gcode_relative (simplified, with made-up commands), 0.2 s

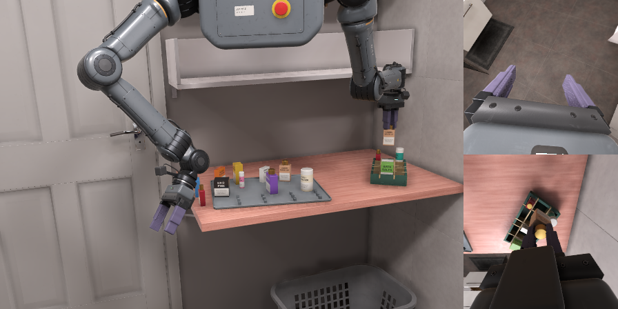R 529 -456 187, 0 0 -100, 55 -83 0, 23. L -204 271 53, -59 33 -74, 70 67 -26, 94. Base. Camera -1236 -111 536, 95 17 -25, 16 -99 -4

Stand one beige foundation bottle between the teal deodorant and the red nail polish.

T1 G91 G1 X0.0 Y-0.3 Z-12.4 A0.0 B0.0 C0.0 S21.1
